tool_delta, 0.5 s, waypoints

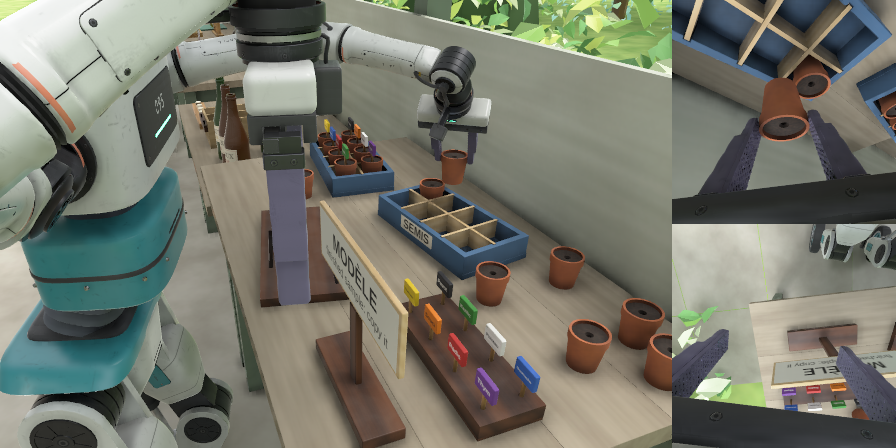R -43 239 396, 0 100 0, -8 0 100, 128. L 244 403 1017, 20 81 55, -94 0 33, 57. Base. Camera 563, -1 49 87, 100 2 0

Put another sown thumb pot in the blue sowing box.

R500500500 L534496516498500497490 B500500500
